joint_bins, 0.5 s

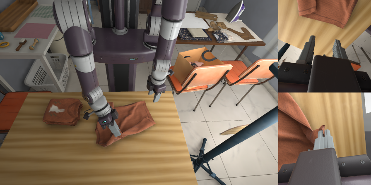R joints -14 41 31 99 -38 -30 -41, 484 -13 885, 42 42 -81, 89 -3 45, 3. L joints -3 15 38 123 -2 3 -64, 304 176 923, 1 0 -100, -93 -37 -1, 43. Torso joints 772. Base. Camera 759 20 1528, -62 11 -78, 7 99 8

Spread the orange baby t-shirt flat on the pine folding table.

122 123 160 136 178 81 85 1 128 128 128 128 128 128 128 118 128 128 128 128
